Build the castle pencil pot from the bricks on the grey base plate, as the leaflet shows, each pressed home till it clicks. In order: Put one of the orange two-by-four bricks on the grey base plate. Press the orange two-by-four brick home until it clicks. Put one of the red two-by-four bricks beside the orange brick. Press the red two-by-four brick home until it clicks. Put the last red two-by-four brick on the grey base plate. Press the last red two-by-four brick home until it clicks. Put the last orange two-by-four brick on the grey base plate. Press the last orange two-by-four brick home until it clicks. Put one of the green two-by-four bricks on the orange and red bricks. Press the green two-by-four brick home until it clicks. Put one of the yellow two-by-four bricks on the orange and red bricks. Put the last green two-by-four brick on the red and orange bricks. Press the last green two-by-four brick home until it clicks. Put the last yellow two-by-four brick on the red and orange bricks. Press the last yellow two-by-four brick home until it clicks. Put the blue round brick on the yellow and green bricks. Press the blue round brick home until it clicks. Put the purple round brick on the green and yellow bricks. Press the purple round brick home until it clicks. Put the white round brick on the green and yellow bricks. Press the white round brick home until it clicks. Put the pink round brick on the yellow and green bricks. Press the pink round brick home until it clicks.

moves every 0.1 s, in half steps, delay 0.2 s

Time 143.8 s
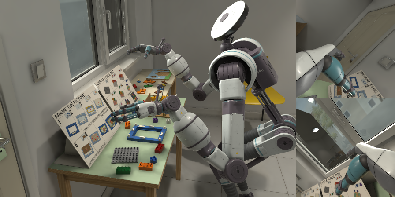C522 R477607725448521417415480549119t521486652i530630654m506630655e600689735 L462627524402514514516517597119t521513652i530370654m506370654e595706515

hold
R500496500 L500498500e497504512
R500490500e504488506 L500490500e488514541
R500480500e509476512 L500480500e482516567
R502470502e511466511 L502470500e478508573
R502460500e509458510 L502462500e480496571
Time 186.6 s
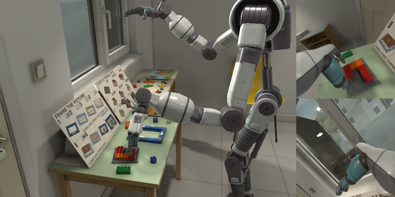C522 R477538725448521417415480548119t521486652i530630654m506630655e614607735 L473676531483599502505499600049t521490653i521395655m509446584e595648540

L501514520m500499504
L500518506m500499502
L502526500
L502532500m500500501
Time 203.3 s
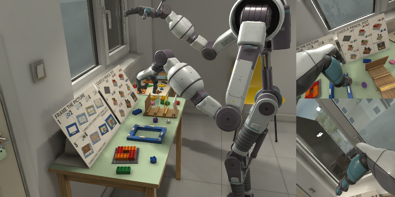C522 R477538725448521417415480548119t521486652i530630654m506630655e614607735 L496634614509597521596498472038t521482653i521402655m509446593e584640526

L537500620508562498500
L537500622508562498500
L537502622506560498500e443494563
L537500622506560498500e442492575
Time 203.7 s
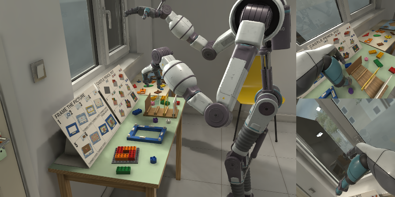C522 R477538725448521417415480548119t521486652i530630654m506630655e614607735 L505634638518597518575498434038t521482653i521402655m509446593e573638533

L537500622506560498500e442490583
L539500622506562496500e441486591
L537506622506562496500
L536522616506560496500
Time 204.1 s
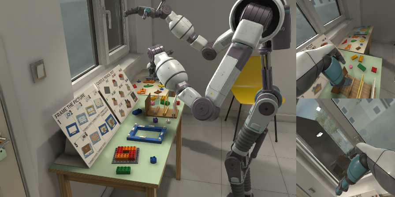C522 R477538725448521417415480548119t521486652i530630654m506630655e614607735 L514634662525596511541500409038t521482653i521402655m509446593e561635550

L532546606504560496500
L524580579504560496500
L513604549504560496500
L505620522504560496500e489490553
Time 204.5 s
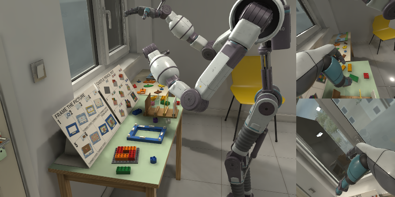C522 R477539725448521417415480548119t521486652i530630654m506630655e614607735 L522640684530595500498501400038t521482653i521402655m509446593e552631569

L501620510504558496500
L500612504502554496500
L500596504502546498500e474476543
L500566502502528500500e475478523
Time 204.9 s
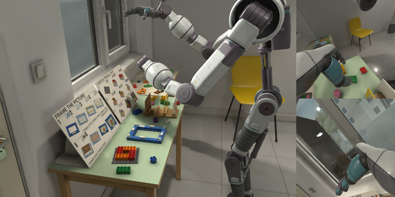C522 R477538725448521417415480548119t521486652i530630654m506630655e614607735 L524665688531595489457503410038t521482653i521402655m509446593e550628580

L498542500e482486505
L498520498500502502500
hold
L502502500
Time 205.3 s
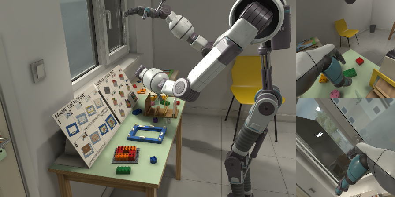C522 R477538725448521417415480548119t521486652i530630654m506630655e614607735 L523677688529594484442504419038t521482653i521402655m509446593e546625583

hold
hold
hold
L498510502t500497500i500502500
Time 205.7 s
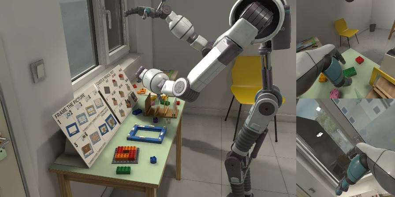C522 R477539725448521417415480548119t521486652i530630654m506630655e614607735 L524678688528595484441504419038t521482653i521402655m509446593e546625583

L498520504t500494500i501506500
L500528504t500490500i501509500
L500528502t500489500i501511500
L498524500500500500500t500490500i501511500
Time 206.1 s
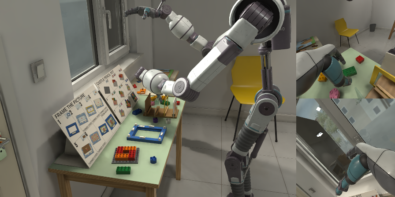C522 R477539725448521417415480548119t521486652i530630654m506630655e614607735 L523681689528594484441504419032t521479653i522406655m509446593e547626584

L498518500t500491500i501511500
L500508500t500492500i501506500
Lt500501500i500502500
Lt500493498i501510497m500500498
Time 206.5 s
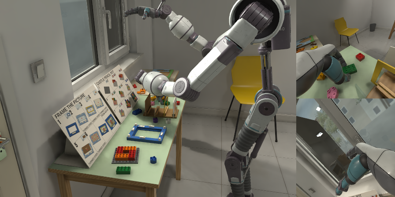C522 R477538725448521417415480548119t521486652i530630654m506630655e614607735 L523685689529594484441504419015t522467653i523418655m509446593e547626585

Lt501484495i503520494m500501496
Lt502477493i504524492
Lm500500496
Lt503476493i504523492m500500496
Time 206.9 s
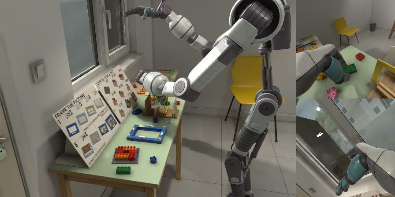C522 R477539725448521417415480548119t521486652i530630654m506630655e614607735 L523685689529594484441504419013t521467653i523420654m509446590e547626585

Lt503477493m500500496
Li504523493m500500496
L500496500t502478494m500500496
L500478500
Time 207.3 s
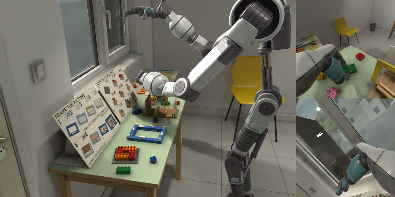C522 R477538725448521417415480548119t521486652i530630654m506630655e614607735 L523685689528594484441504419012t521466653i524420655m509446586e547626585

L500452500500498500500t503480494i503521493m500500496
L498414500500482500500t503481495i503520494
L498386498500466500500t503482495i502518494m500499497
L500370496500452500500t503483496
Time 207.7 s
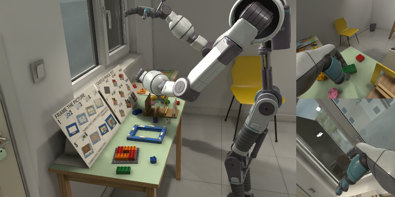C522 R477538725448521417415480548119t521486652i530630654m506630655e614607735 L523679689528595484443504418012t521466653i524421655m509446581e546626582

L500366494500444498500i502517495m500498499
L491370486500440498500t502484496
L477378473500440498500
L451406449500440500500
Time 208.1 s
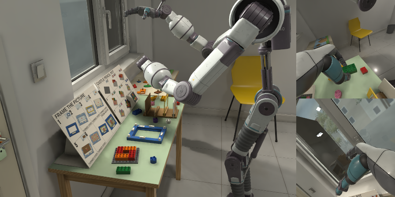C522 R477538725448521417415480548119t521486652i530630654m506630655e614607735 L523652688532595495474504403014t522467653i523421655m509444579e547628569

L430436424500440500500
L415470406502440498500
L409488401502440500500
L407500401500442500500e532508426
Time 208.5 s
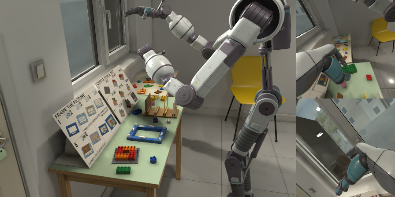C522 R477539725448521417415481548119t521486652i530630654m506630655e614607735 L511634678531595509517504401014t522467653i524421655m509444579e548628554

L407500403500442500500e533508436
L407502403498440500500e531506444
L409504403498440502500i502516496
L407500403498440502500
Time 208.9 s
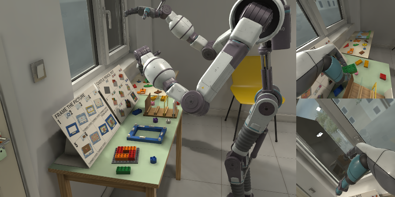C522 R477538725448521417415480548119t521486652i530630654m506630655e614607735 L492633658526594522555504417014t522467653i524421655m509444579e554629540

L409502401498440502500i502516495
L414502396498440502500t502485496i502515495
L426502390498440502500t502486497i502514496e531512476
L445502381498440502500
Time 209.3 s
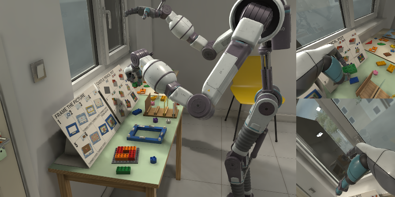C522 R477538725448521417415480548119t521486652i530630654m506630655e614607735 L472633639515594530585503447014t522467653i523421655m509444579e559630532

L467502374498440502500t502484496i502515496
L489502368498440502500
L505502368498440500500
L515504367498440500500
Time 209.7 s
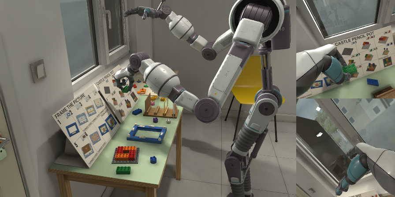C522 R477538725448521417415480548119t521486652i530630654m506630655e614607735 L460633611499594534600504492014t522467653i523420655m509444579e568633525

L515502369496440500500
L515504369496440500500
L515502369496438500500
L515504367496438498500
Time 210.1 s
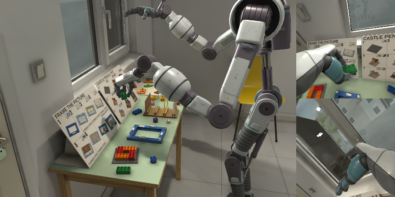C522 R477538725448521417415480548119t521486652i530630654m506630655e614607735 L461633587487594532596504528014t522467653i523420655m509444579e581637521

L515504369496440498500
L513512371498440498500
L513528375498440498500e525512511
L510562397498440498500e525516523
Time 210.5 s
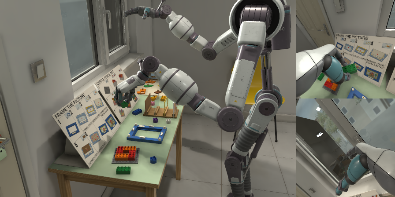C522 R477538725448521417415480548119t521486652i530630654m506630655e614607735 L463633560475594523576504565014t522467653i523420655m509444579e589640522

L508596425496438498500e526524545
L506624460496438498500e520530571
L503632488496440498500e509528586
L500626504496446498500e497524586
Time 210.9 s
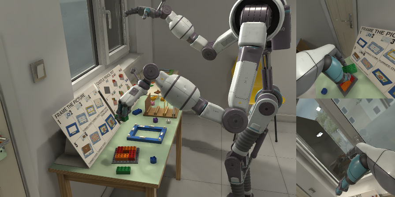C522 R477538725448521417415480548119t521486652i530630654m506630655e614607735 L464647539468594512542503591014t522467653i523420655m509444579e595645530

L500608506496454498500e490516577
L502580504498470498500e493510550
L502550504498486500500
L500526502
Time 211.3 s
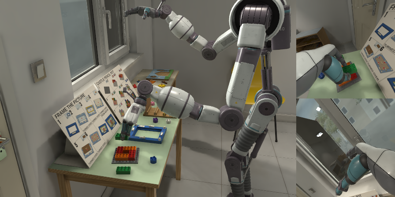C522 R477539725448521417415481548119t521486652i530630654m506630655e614607735 L464670539467594499508503600014t522467653i523420655m509444579e594648544

L502512500500498500500
L500504500
hold
hold
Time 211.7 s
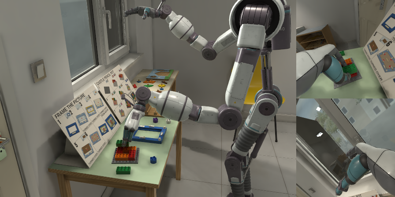C522 R477538725448521417415480548119t521486652i530630654m506630655e614607735 L464675539467594498504504600014t522467653i523420655m509444579e595649546

hold
L502506498
L502512496500498500500
L502516498
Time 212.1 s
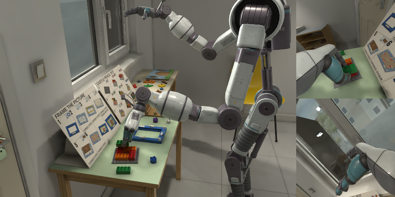C522 R477539725448521417415480548119t521486652i530630654m506630655e614607735 L464675539467594498504504600014t522467653i523420655m509444579e595649546

L500512500
L500510500
L500508500
L502506500
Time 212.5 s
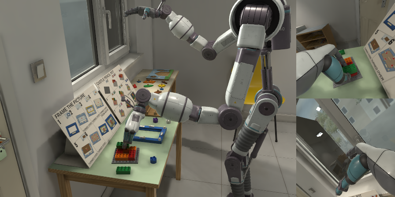C522 R477539725448521417415480548119t521486652i530630654m506630655e614607735 L464678538467594497503504600014t522467653i523420655m509444579e595649546

hold
hold
L500506502
L500508502
